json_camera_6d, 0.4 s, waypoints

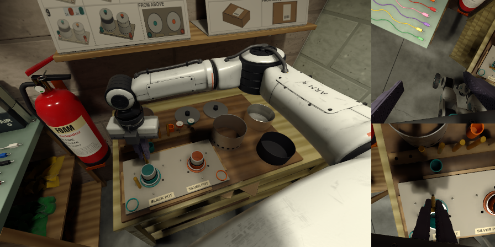R -140 107 532, 0 68 73, 100 -2 2, 10. L -446 104 131, 0 68 73, 63 -57 53, 128. Base. Head -26 47. Camera 1324, 0 -68 -73
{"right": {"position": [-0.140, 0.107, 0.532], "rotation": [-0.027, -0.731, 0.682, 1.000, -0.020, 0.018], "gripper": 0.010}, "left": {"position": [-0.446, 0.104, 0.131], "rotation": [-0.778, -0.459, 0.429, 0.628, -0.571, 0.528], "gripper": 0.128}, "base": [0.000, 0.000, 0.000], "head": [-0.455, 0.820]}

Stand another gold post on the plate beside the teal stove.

{"right": {"position": [-0.140, 0.117, 0.542], "rotation": [-0.027, -0.730, 0.682, 1.000, -0.021, 0.017], "gripper": 0.000}, "left": {"position": [-0.446, 0.104, 0.131], "rotation": [-0.778, -0.459, 0.429, 0.628, -0.571, 0.528], "gripper": 0.128}, "base": [0.000, 0.000, 0.000], "head": [-0.455, 0.820]}
